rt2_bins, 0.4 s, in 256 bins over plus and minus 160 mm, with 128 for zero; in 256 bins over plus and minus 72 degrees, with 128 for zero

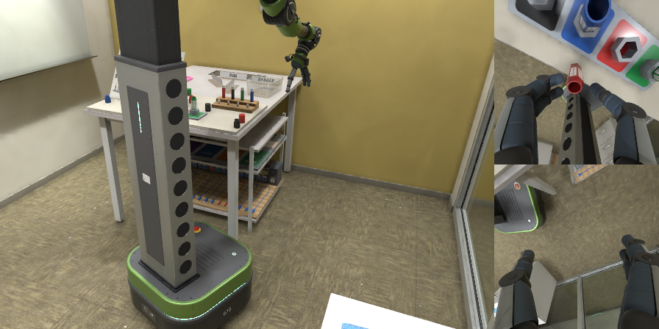R 601 -101 954, 0 0 -100, 100 0 0, 126, tips 0 -75 146, 12 74 147, -12 74 147. L 202 428 860, 0 0 -100, 71 -71 0, 39, tips 0 29 145, 12 -27 146, -12 -27 146. Base. Camera -867 -1128 1437, 66 60 -45, 68 -73 2

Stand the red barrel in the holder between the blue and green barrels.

0 128 128 128 128 128 128 0 128 128 128 128 128 128 128 128 128 128 128 119 128 128 128 203 128 123 128 128 132 128 128 132 128 128 128 128
